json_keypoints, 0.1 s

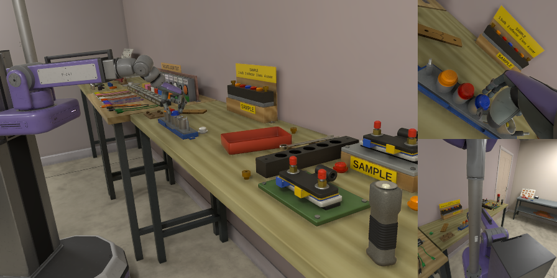R 643 54 80, 0 0 -100, 84 54 0, 32, tips 16 24 122, 25 71 123, 7 71 122, -8 29 65, -17 31 57. Base. Camera 1025 -1361 387, -17 94 -29, 99 15 -8
{"arm": {"points": [643.1, 53.7, 200.3, 621.0, 39.7, 80.3, 665.1, 67.9, 80.3], "thumb": [15.8, 23.9, 122.0], "index": [24.6, 71.1, 123.1], "middle": [6.7, 71.3, 122.3], "ring": [-7.6, 29.4, 65.1], "little": [-17.5, 30.9, 56.9]}, "base": [0.0, 0.0, 0.000]}

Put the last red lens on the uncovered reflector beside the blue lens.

{"arm": {"points": [642.9, 53.9, 222.5, 620.5, 39.7, 102.5, 665.2, 68.3, 102.5], "thumb": [14.8, 23.4, 122.1], "index": [23.6, 71.1, 123.1], "middle": [6.6, 71.9, 122.2], "ring": [-8.6, 30.4, 75.1], "little": [-17.4, 30.9, 62.9]}, "base": [-0.1, 0.2, 0.000]}
